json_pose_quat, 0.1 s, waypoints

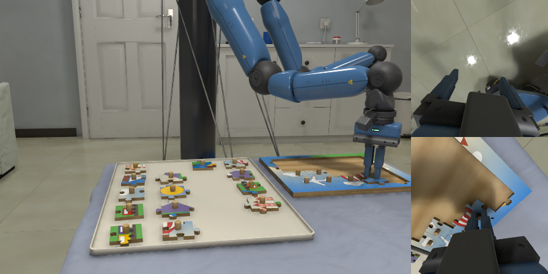R 593 -321 33, 0 0 -100, 100 -3 0, 11. L 473 428 72, 0 0 -100, 0 -100 0, 94. Base. Camera 698 -1242 322, -52 82 -24, 85 53 0
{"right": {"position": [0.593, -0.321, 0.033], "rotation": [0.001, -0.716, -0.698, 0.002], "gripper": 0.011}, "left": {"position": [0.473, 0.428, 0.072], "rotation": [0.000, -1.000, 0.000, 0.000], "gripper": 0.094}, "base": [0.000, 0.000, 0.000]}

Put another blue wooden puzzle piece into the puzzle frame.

{"right": {"position": [0.593, -0.320, 0.027], "rotation": [0.000, -0.720, -0.694, -0.002], "gripper": 0.000}, "left": {"position": [0.473, 0.427, 0.073]}}
